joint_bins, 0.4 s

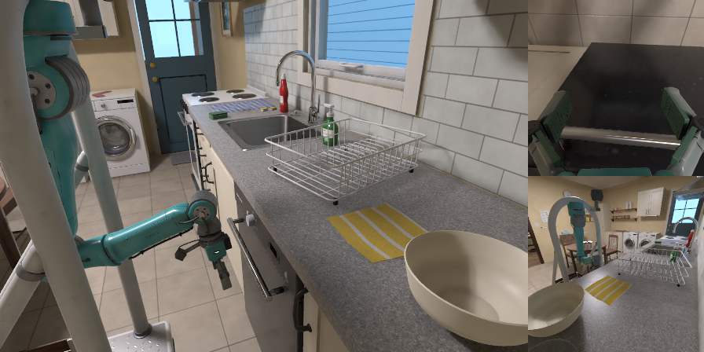R joints 11 -18 130 -4 -104 -15, 605 -76 699, 11 -10 -99, -5 99 -10, 96. Camera 499 -804 1339, 29 87 -41, 94 -34 -4

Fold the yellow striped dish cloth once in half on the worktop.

121 132 171 76 126 75 255
